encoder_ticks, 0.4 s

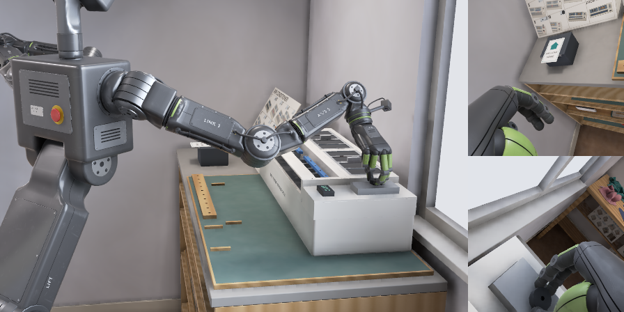R joints 49 49 -1 59 -5 -112 78, 419 -680 196, 0 1 -100, -48 -87 -1, 20, tips 14 29 124, 24 63 125, 6 64 125, -10 41 57, -21 41 52. L joints 123 71 -119 136 64 -69 70, 411 250 249, 1 1 -100, -100 1 -1, 47, tips 15 -16 125, 24 -78 126, 6 -78 126, -10 -40 66, -21 -39 59. Torso joints 451. Base. Camera -948 -1238 639, 78 57 -26, 59 -80 1
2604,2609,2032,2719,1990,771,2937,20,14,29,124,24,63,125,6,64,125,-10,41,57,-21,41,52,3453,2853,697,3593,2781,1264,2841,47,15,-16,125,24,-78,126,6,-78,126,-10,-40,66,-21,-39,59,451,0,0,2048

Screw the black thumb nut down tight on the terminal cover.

2635,2600,2022,2682,1958,755,2980,5,17,51,116,22,54,122,6,57,122,-10,43,56,-21,41,51,3454,2856,697,3596,2781,1262,2841,47,15,-15,125,24,-79,126,6,-79,126,-10,-41,66,-21,-39,59,451,0,0,2048
